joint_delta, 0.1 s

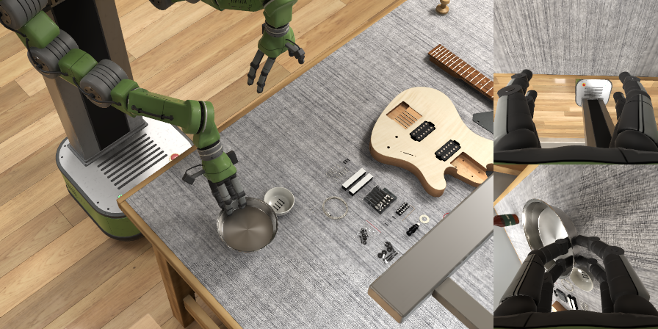R joints -15 26 47 36 139 90 -3, 755 -77 76, 58 -9 -81, -80 13 -59, 0, tips 18 -6 146, 18 7 146, -18 7 145, -18 -6 146. L joints 5 23 93 3 105 165 -170, 570 238 193, 0 0 -100, 0 -100 0, 126, tips 18 74 147, 18 -74 147, -18 -74 147, -18 74 147. Torso joints 617. Camera 1434 -592 1523, -43 36 -83, 66 75 -2

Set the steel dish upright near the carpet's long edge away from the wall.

R436430550539381583603500t501531478i500459469m500460470r500541467 L500499498502501499501500
